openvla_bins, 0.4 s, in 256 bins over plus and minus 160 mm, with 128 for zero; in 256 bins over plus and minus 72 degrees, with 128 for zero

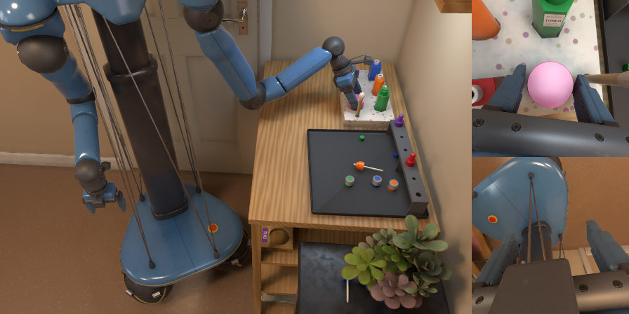R -439 175 1375, 1 59 81, -100 5 -3, 94. L 445 -212 1467, 50 72 47, -36 67 -65, 64. Base. Camera 1821, -5 -69 -72

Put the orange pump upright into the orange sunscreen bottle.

128 128 128 128 128 128 255 125 123 124 128 128 128 173 128 128 128
